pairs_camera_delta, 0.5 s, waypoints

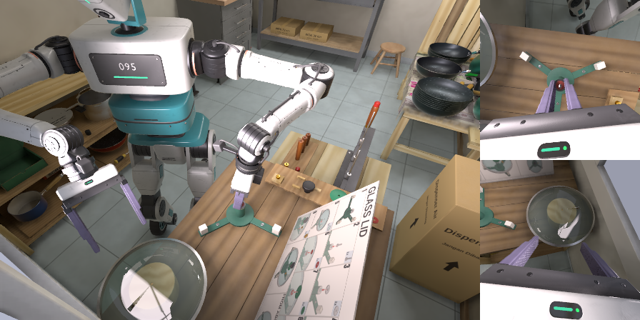R -306 185 658, 36 89 28, -77 45 -45, 110. L -3 125 784, -14 67 73, 26 -69 68, 22. Base. Camera 716, 0 -71 -71

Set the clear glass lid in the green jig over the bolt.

R: position x=-2 y=+2 z=-2 rotation rx=+0.0 ry=-1.1 rz=-1.1 | L: position x=+0 y=-6 z=-6 grip=+12 | base forward=+0 left=+0 turn_left=+0.0
